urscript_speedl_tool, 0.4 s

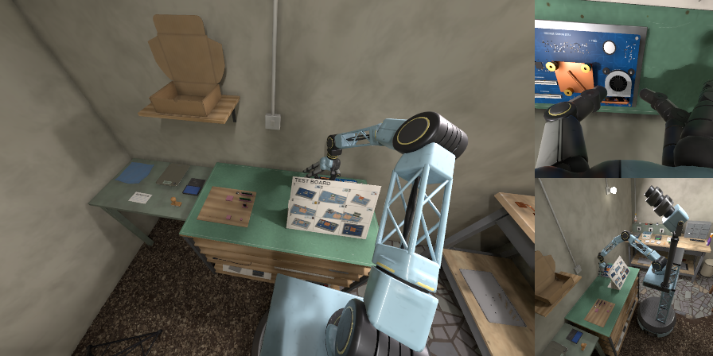R 359 835 752, -1 100 -1, -99 -1 14, 56, tips 0 -41 176, 30 125 157, 0 38 178, -30 125 157. Base. Head 15 48. Camera 1741, 0 74 67, 100 0 0

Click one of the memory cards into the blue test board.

speedl(in_tool([0.052, 0.172, -0.014, -0.03, 0.00, -0.28]), a=5)
rq_move(218)
set_thumb([0.000, 0.034, 0.000])
set_index([0.000, 0.000, 0.000])
set_middle([0.000, -0.034, 0.000])
set_ring([0.000, 0.000, 0.000])
set_base([0.000, 0.000, 0.000])
set_head([0.00, 0.00])
